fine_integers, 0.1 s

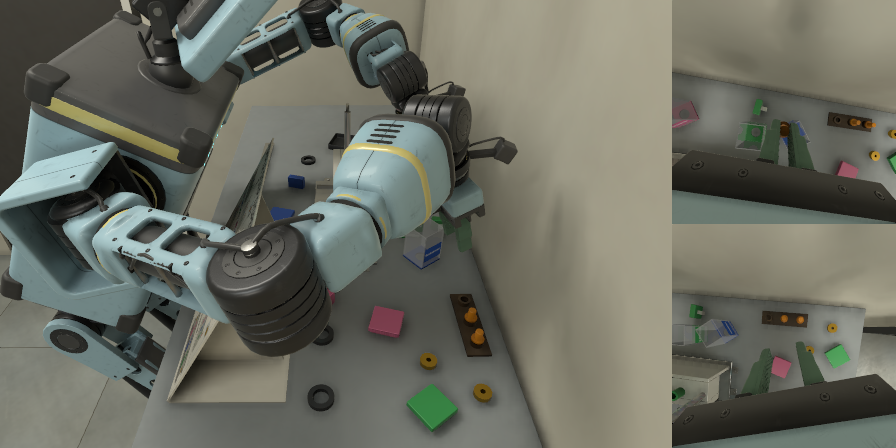R 577 -189 235, 29 10 -95, 31 -95 0, 34. L 596 65 205, 43 -2 -90, -4 -100 0, 12. Base. Camera 389 -760 690, 0 80 -60, 100 0 0
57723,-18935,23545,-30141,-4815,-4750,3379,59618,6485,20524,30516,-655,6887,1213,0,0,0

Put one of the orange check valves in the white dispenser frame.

60185,-20265,19420,-29649,-5677,-5609,3379,56818,10853,21629,30823,1904,6827,627,-24,14,-2
